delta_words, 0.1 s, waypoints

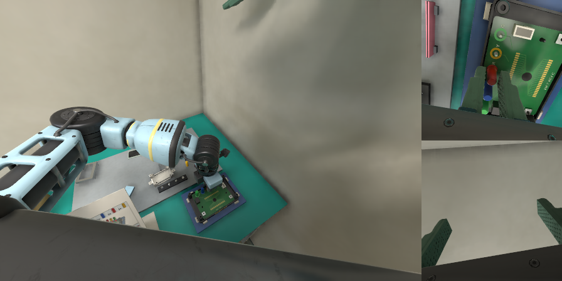R 26 -43 506, -45 33 83, 30 93 -21, 110. L -10 509 256, 0 100 1, 50 1 -87, 17. Base. Camera 1418, 0 71 70, 100 0 0

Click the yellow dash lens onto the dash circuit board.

R down 1 tipaway 0 L right 0 tipnear 1 cw 1 close 1 B500500500
